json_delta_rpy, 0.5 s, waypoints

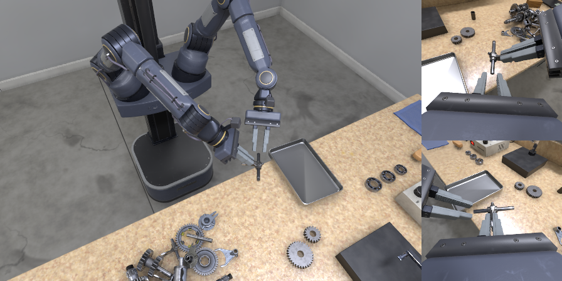R 702 70 1027, 50 58 -64, 80 -59 10, 4. L 672 129 1018, 63 -43 -64, -56 -83 0, 22. Camera 1084 -262 1753, -55 28 -79, 46 89 0

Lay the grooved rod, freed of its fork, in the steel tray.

{"right": {"position": {"x": 0.8, "y": -0.6, "z": 0.1}, "grip": 0.00}, "left": {"position": {"x": 25.3, "y": -19.6, "z": -1.1}, "rotation": {"roll": 0.0, "pitch": 0.2, "yaw": 0.8}}}
